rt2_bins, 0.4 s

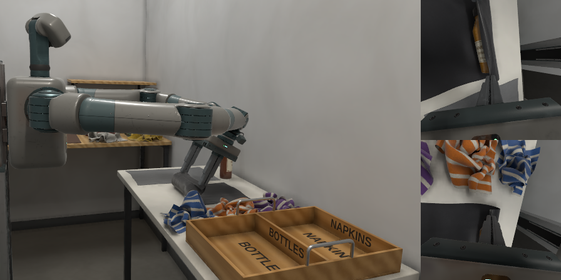R 571 -235 70, -46 1 -89, -89 3 46, 2. L 575 -32 71, -45 1 -89, -89 3 45, 2. Base. Camera 32 -1506 445, 40 90 -16, 92 -40 4

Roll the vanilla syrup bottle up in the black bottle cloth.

0 142 128 119 129 147 128 255 142 127 120 129 148 129 255 128 128 128
